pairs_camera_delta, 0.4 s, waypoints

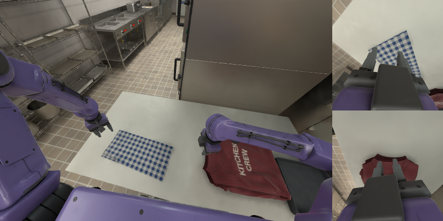R 186 190 544, 0 64 77, -5 -77 64, 30. L -353 122 642, -1 65 76, 84 -40 36, 58. Base. Head 8 50. Camera 691, 0 -64 -77

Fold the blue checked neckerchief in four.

R: position x=+0 y=+0 z=+0 rotation rx=+0.1 ry=+0.0 rz=+0.0 | L: position x=+0 y=+0 z=+0 | base forward=+0 left=+0 turn_left=+14.4
